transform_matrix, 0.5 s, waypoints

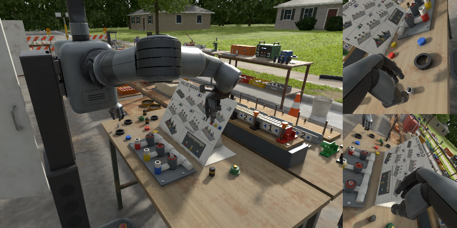R 461 -301 307, 0 0 -100, 45 89 0, 25, tips 17 26 124, 25 67 124, 6 67 125, -13 40 66. L 281 432 67, 1 -1 -100, -66 75 -1, 30, tips 17 -24 124, 26 -71 125, 6 -70 124, -13 -40 66. Base. Camera -114 -903 665, 49 78 -39, 85 -53 0
right matrix: -0.895 0.447 -0.004 0.461 0.447 0.895 -0.002 -0.301 0.003 -0.004 -1.000 0.307; gripper: 0.025; thumb: 0.017 0.026 0.124; index: 0.025 0.067 0.124; middle: 0.006 0.067 0.125; ring: -0.013 0.040 0.066
left matrix: -0.753 -0.658 0.008 0.281 -0.658 0.753 -0.006 0.432 -0.002 -0.010 -1.000 0.067; gripper: 0.030; thumb: 0.017 -0.024 0.124; index: 0.026 -0.071 0.125; middle: 0.006 -0.070 0.124; ring: -0.013 -0.040 0.066
base: 0.000 0.000 0.000

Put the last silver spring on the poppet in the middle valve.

right matrix: -0.895 0.447 -0.004 0.461 0.447 0.895 -0.002 -0.302 0.003 -0.004 -1.000 0.307; index: 0.026 0.067 0.124; middle: 0.006 0.068 0.125
left matrix: -0.758 -0.653 -0.004 0.283 -0.653 0.758 -0.006 0.430 0.007 -0.002 -1.000 0.018; thumb: 0.017 -0.023 0.123; index: 0.026 -0.070 0.125; middle: 0.006 -0.071 0.124
